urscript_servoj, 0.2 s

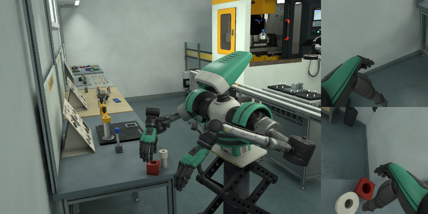R joints 59 40 -39 124 63 -88 13, 460 -69 94, 0 -1 -100, 66 75 -1, 92, tips 15 -7 124, 21 100 125, 4 100 125, -12 101 122, -28 100 105. L joints 77 80 -47 116 74 -79 34, 510 338 159, 0 1 -100, -100 -1 0, 96, tips 15 12 123, 21 -106 124, 4 -106 125, -13 -107 122, -28 -104 102. Torso joints 193. Base. Camera 1066 1176 717, -45 -85 -26, -88 48 -5
servoj([1.0344, 0.7034, -0.6742, 2.1633, 1.1050, -1.5280, 0.2273]) # right
rq_move(10) # right
set_thumb([0.015, -0.007, 0.124]) # right
set_index([0.021, 0.100, 0.125]) # right
set_middle([0.004, 0.100, 0.125]) # right
set_ring([-0.012, 0.101, 0.122]) # right
set_little([-0.028, 0.100, 0.105]) # right
servoj([1.3422, 1.3982, -0.8231, 2.0275, 1.2872, -1.3753, 0.5966]) # left
rq_move(0) # left
set_thumb([0.015, 0.012, 0.123]) # left
set_index([0.021, -0.106, 0.124]) # left
set_middle([0.004, -0.106, 0.125]) # left
set_ring([-0.013, -0.107, 0.122]) # left
set_little([-0.028, -0.104, 0.102]) # left
set_torso([0.193])
set_base([0.000, 0.000, 0.0000])

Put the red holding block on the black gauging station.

servoj([1.0363, 0.6966, -0.6795, 2.1674, 1.1020, -1.5318, 0.2358]) # right
set_index([0.021, 0.101, 0.125]) # right
set_base([0.000, 0.000, 0.0001])
